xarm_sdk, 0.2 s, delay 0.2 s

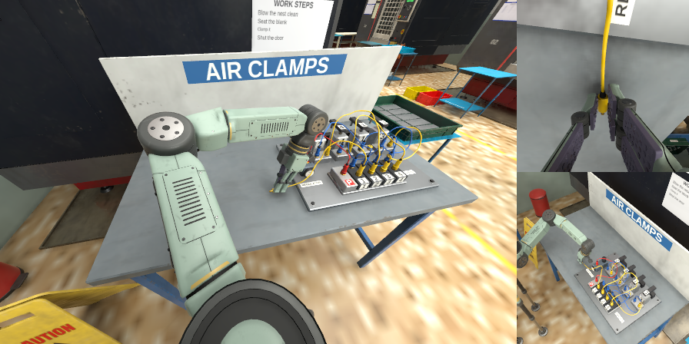R 638 -107 32, -15 31 -94, -96 -27 7, 12. Base. Head -4 44. Camera 238 -6 491, 72 -5 -69, -7 -100 0
arm.set_servo_cartesian([638.3, -106.9, 32.2, 175.8, 20.0, -75.9])
arm.set_gripper_position(88)
base.move(0.0, 0.0, 0.0)
head.move(-3.9, 43.9)

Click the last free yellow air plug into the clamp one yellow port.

arm.set_servo_cartesian([638.3, -106.9, 39.2, 175.7, 20.0, -75.9])
arm.set_gripper_position(0)
base.move(0.0, 0.1, 0.0)
